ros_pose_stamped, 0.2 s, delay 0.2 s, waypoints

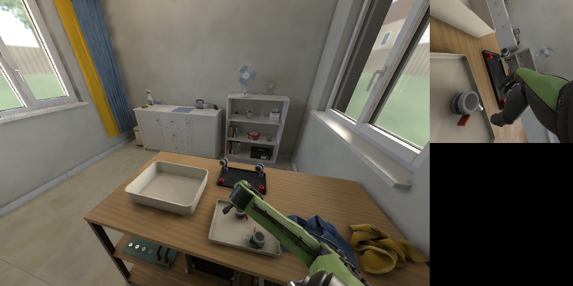R 441 -457 863, -12 -51 -85, 92 -38 10, 59, tips 15 10 124, 24 84 125, 6 84 125, -10 40 66. Base. Head -35 28. Camera 125 -52 1419, 73 -51 -47, -57 -82 0
pose: {position: {x: 0.4411, y: -0.4572, z: 0.8630}, orientation: {x: 0.809, y: 0.522, z: -0.195, w: 0.190}}
gripper: {position: 0.0589}
thumb: {thumb_x: 0.0149, thumb_y: 0.0099, thumb_z: 0.1242}
index: {index_x: 0.0238, index_y: 0.0837, index_z: 0.1254}
middle: {middle_x: 0.0063, middle_y: 0.0840, middle_z: 0.1249}
ring: {ring_x: -0.0098, ring_y: 0.0398, ring_z: 0.0657}
base: {forward: 0.0000, left: 0.0000, turn_left: 0.000}
head: {pan: -0.609, tilt: 0.486}

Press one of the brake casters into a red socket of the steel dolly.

pose: {position: {x: 0.4361, y: -0.4281, z: 0.8468}, orientation: {x: 0.832, y: 0.506, z: -0.195, w: 0.121}}
thumb: {thumb_x: 0.0150, thumb_y: 0.0102, thumb_z: 0.1241}
index: {index_x: 0.0234, index_y: 0.0831, index_z: 0.1254}
middle: {middle_x: 0.0063, middle_y: 0.0833, middle_z: 0.1249}
ring: {ring_x: -0.0099, ring_y: 0.0407, ring_z: 0.0658}
base: {forward: 0.0007, left: 0.0000, turn_left: 0.000}
